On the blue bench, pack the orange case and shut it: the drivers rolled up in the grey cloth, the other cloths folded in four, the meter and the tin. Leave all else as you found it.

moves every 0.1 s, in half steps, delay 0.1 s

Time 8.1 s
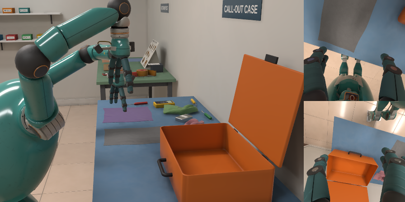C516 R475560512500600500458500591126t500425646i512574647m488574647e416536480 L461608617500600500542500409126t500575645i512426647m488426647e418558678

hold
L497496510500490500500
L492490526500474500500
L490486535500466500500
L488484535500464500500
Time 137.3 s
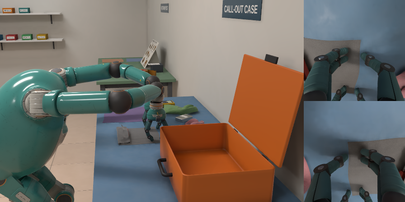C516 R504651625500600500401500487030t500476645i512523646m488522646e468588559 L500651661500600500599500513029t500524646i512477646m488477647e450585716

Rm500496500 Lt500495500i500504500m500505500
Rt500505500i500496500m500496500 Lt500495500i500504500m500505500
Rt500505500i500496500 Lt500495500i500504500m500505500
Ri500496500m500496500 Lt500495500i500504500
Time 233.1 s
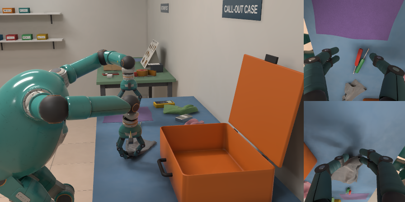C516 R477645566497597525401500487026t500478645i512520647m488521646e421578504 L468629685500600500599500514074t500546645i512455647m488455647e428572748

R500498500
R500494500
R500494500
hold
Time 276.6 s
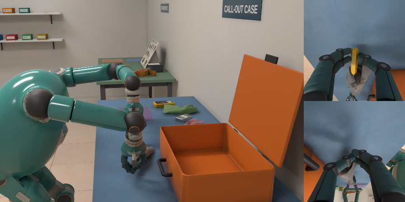C516 R481645532494591542401500486000t500495645i512501647m488504647e411573502 L478641612502599485600498501013t500516646i512486647m488486647e454582692

R501502490
R501502488
R501502488
R499500488
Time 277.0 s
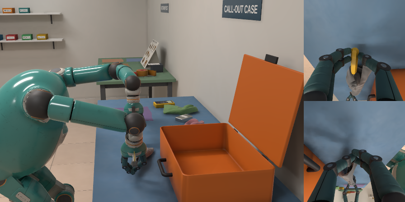C516 R481645531494591542401500486000t500495645i512501647m488504647e411573502 L478641612502599485600498501013t500516646i512486647m488486647e454582692

R499500490
hold
R500500494
hold
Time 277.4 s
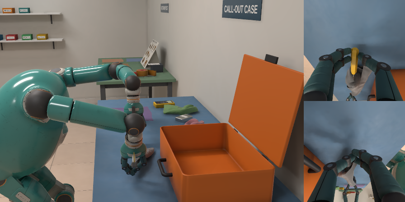C516 R481645529495591542401500487000t500495645i512501647m488504647e411573502 L478641612502599485600498501013t500516646i512486647m488486647e454582692

hold
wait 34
R500500494
R500500492
R501502490
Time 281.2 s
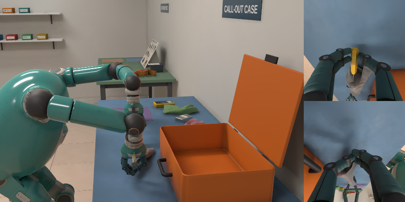C516 R481645529495591542401500487000t500495645i512501647m488504647e411573502 L478641612502599485600498501013t500516646i512486647m488486647e454582692

R501502490
R501500490
R501500488
R501500488
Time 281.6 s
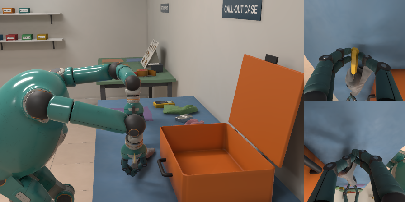C516 R481646528494591542401500486000t500495645i512501647m488504647e412573502 L478641612502599485600498501013t500516646i512486647m488486647e454582692

R501500488
R501500488
R501500490
R501500490
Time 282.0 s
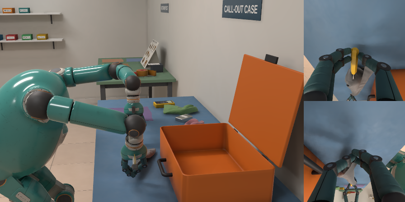C516 R481646526494591542401500487000t500495645i512501647m488504647e412573502 L478641612502599485600498501013t500516646i512486647m488486647e454582692

R501500490
R501500490
R501500490
R501500488
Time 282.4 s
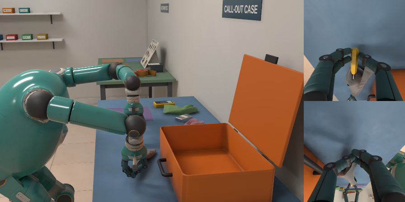C516 R482645525494591542401500487000t500495645i512501647m488504647e412574502 L478641612502599485600498501013t500516646i512486647m488486647e454582692

R501500488
R501502488
R501502488
R501500488
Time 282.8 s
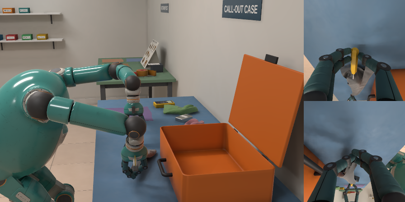C516 R482646523494591542401500486000t500495645i512501647m488504647e412574502 L478641612502599485600498501013t500516646i512486647m488486647e454582692

R501500488
R501500488
R501500490
R501500490
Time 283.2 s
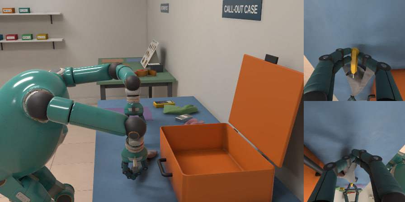C516 R482645521494591542401500487000t500495645i512501647m488504647e412574502 L478641612502599485600498501013t500516646i512486647m488486647e454582692

R501500490
R501500490
R501500490
R501500490
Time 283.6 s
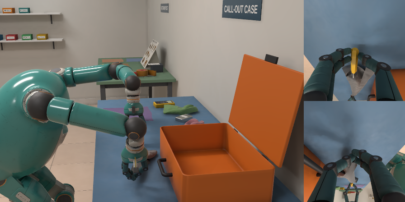C516 R482645520494591542401500487000t500495645i512501647m488504647e412574502 L478641612502599485600498501013t500516646i512486647m488486647e454582692

R501500488
R501500488
R501500488
R501502490
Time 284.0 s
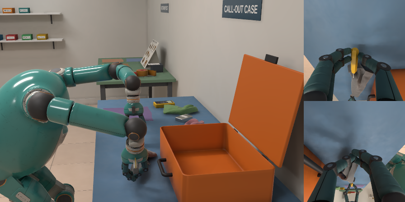C516 R482645518494591542401500487000t500495645i512501647m488504647e413575502 L478641612502599485600498501013t500516646i512486647m488486647e454582692

R501502490
R501500490
R501500490
R501500490
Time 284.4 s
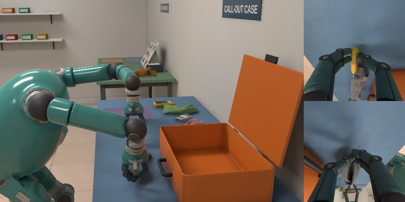C516 R482646517494591542401500487000t500495645i512501647m488504647e413575502 L478641612502599485600498501013t500516646i512486647m488486647e454582692

R501500488
R501500488
R501500488
R501500488
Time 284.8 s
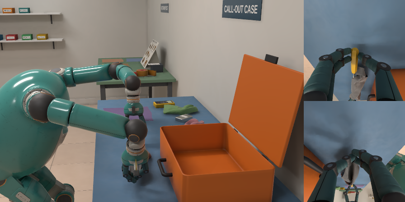C516 R483646516494591542401500486000t500495645i512501647m488504647e413575502 L478641612502599485600498501013t500516646i512486647m488486647e454582692

R501500488
R501500488
hold
hold
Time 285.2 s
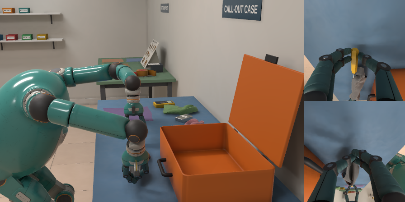C516 R483646515494590542401500486000t500495645i512501647m488504647e414576502 L478641611502599485600498501013t500516646i512486647m488486647e454582691

hold
L502500508
L501500510
L501500514
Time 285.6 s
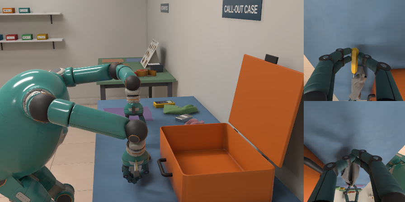C516 R483646515494590542401500486000t500495645i512501647m488504647e414576502 L478641611502599485600498501013t500516646i512486647m488486647e454582691

L501500514
L501500514
L499500514
L499500516
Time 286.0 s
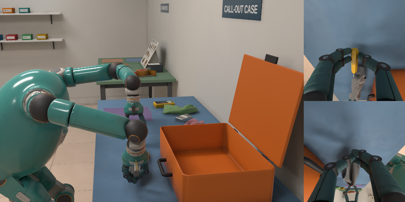C516 R483646515494590542401500486000t500495645i512501646m488504647e414576502 L478641613502599485600498501013t500516646i512486647m488486647e454582693

L501500516
L501502516
L501502516
L501500518
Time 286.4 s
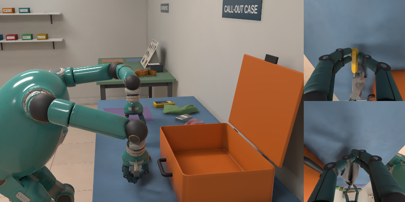C516 R483646515494590543401500486000t500495645i512501646m488504647e414576502 L478641614502599484600498501013t500516646i512486647m488487647e454582694

L501500518
L501502518
L501502516
L501500516
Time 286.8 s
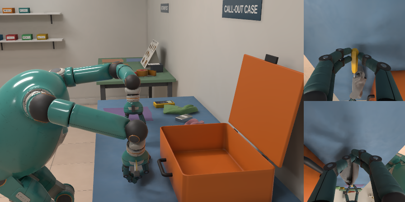C516 R483646515494590543401500486000t500495645i512501646m488504646e414576502 L478641616502599484600498501013t500516646i512486647m488487647e454582696

L501500514
L501500514
L501502514
L499502514
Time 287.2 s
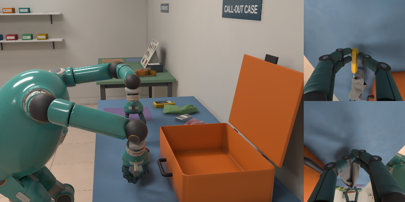C516 R483646515494590542401500486000t500495645i512501646m488504646e414576502 L478641617502599484600498501013t500516646i512486647m488487647e453582698

L499500514
L501500516
L501502516
L501502516
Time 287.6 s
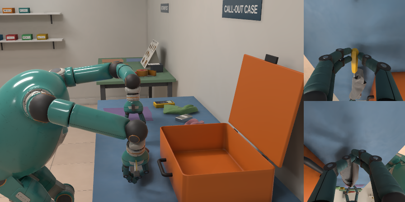C516 R483646515494590542401500486000t500495645i512501646m488504646e414576502 L478641619502599484600498501013t500516646i512485647m488487647e453582699

L501500518
R500500500500500500500 L500500500500500500500
hold
L500500498502500500500
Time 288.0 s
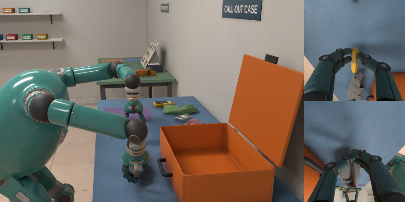C516 R483646516494590543401500486000t500495645i512501646m488504646e414576502 L478641619502599484600498501013t500516646i512486647m488487647e453582700

L502500502
hold
hold
hold
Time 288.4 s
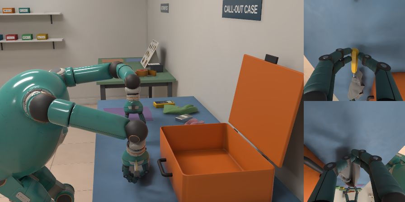C516 R483646515494590543401500486000t500495645i512501646m488504646e414576502 L478641619502599485600498501013t500516646i512486647m488487647e453582699

hold
L502500506
L501500510
L499500510
L499500510
